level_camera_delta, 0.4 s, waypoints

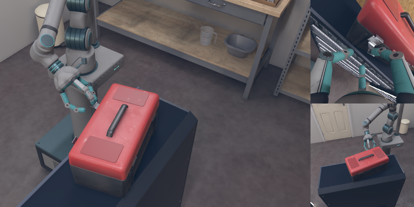R -221 1019 1051, 69 61 -39, -34 -21 -92, 61, tips 0 -40 179, 35 21 179, -34 20 178. Camera 1113, 4 69 72, 100 -5 0

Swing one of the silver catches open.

R495523500500500500499t500500500i500499500m500500500
